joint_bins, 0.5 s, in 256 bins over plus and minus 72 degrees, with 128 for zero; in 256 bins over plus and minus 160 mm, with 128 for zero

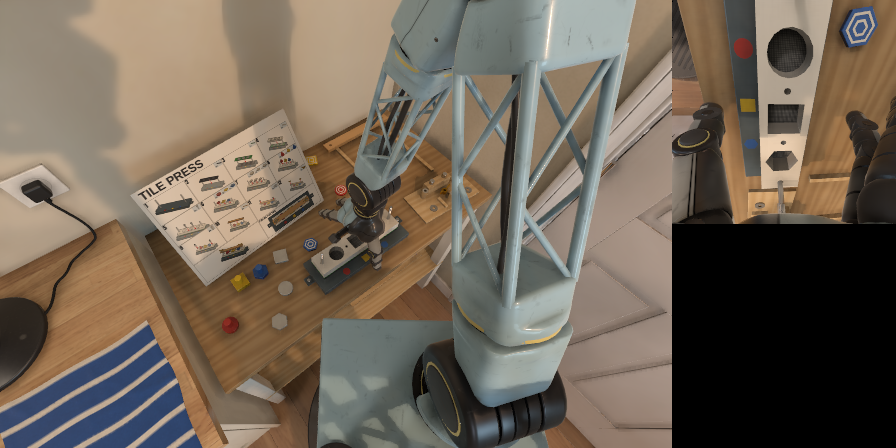R joints -16 26 6 144 -20 4 2, 439 157 858, 9 6 -99, 78 62 11, 148, tips 0 -85 179, 30 118 163, 0 87 180, -30 118 162. Torso joints 510. Base. Head 1 59. Camera 8 205 1646, 52 1 -85, 2 -100 0

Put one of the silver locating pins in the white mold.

130 126 130 128 128 130 128 249 128 132 127 128 130 126 128 123 128 128 130 126 128 128 128 128 128 128
